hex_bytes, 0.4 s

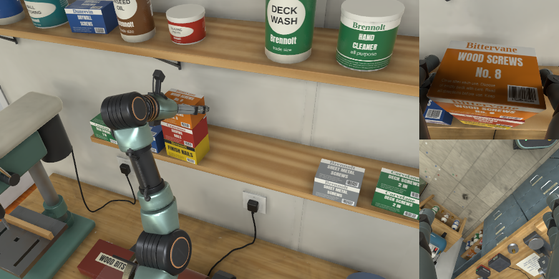R 239 651 -406, 0 100 0, -34 0 94, 126, tips 0 -75 146, 12 74 147, -12 74 147. L -116 522 793, 36 49 79, 91 1 -42, 114, tips 0 66 146, 12 -65 147, -12 -66 146. Camera 685, -5 63 78, 100 8 0

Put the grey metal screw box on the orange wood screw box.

8008008008008008000008008008008008008008008008007CB7FB7A27F38477E7178800800800800800800800800800
